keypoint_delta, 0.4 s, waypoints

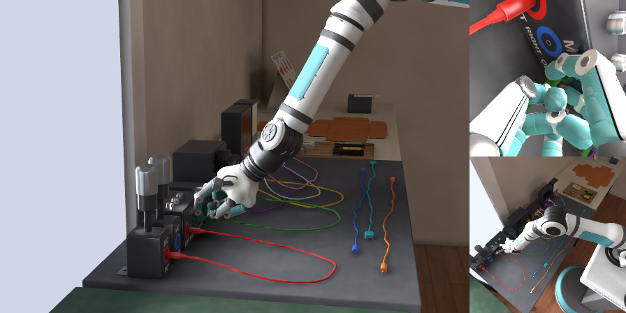R -62 478 1545, -63 75 20, 4 -22 97, 24, tips 0 15 124, 15 -12 140, 11 24 143, 15 -11 102, 22 8 79. Base. Camera 519, 0 21 98, 100 0 0

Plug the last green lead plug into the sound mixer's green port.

R498499500499504484501496518t500513476i525500507m511507504r497494491l498499514 B500500500
